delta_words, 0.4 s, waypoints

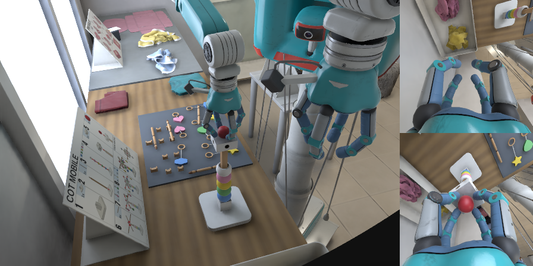R 36 449 574, 0 100 0, 92 0 39, 36, tips 0 -25 122, 25 0 123, 0 25 123, -25 0 122. L 165 276 313, 0 100 0, -73 0 68, 30, tips 0 22 123, 22 0 123, 0 -22 123, -22 0 123. Base. Camera 771, -4 62 78, 100 6 0

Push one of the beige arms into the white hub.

R left 2 up 17 away 4 cw 1 open 3t500499501i501500501m500501501r498500501 L right 0 open 1i500500500m500500500r500500500 B500500500
